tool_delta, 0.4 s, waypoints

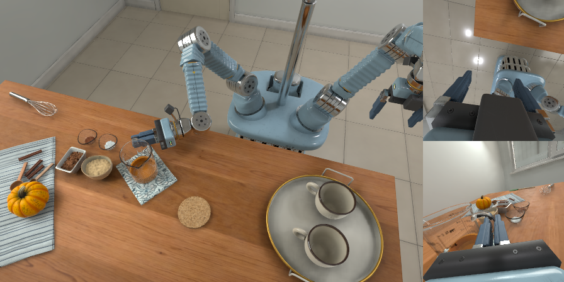R -265 696 495, -95 0 -31, -30 7 95, 10. L 513 594 495, 0 100 0, -95 0 31, 94. Camera 774, -2 82 58, 100 2 0

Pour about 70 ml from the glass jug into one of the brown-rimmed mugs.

R511499500500500500490 L500500500500500500500
